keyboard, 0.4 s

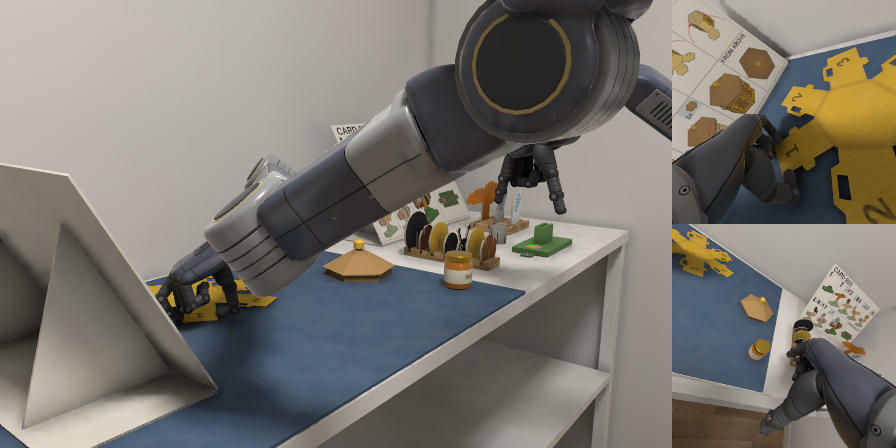R 307 173 991, 0 100 0, -59 0 81, 72, tips 15 -12 123, 16 105 124, 6 43 74, -10 40 66, -21 39 60. L -203 334 884, 0 100 0, 98 0 22, 28, tips 17 -17 107, 16 -77 108, 6 -44 65, -10 -41 57, -21 -40 52. Base. Camera 340, 0 21 98, 100 0 0

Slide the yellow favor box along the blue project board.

R> x1 L> d64 s29 x15 middle 0 -1 -1 little 0 -1 -1
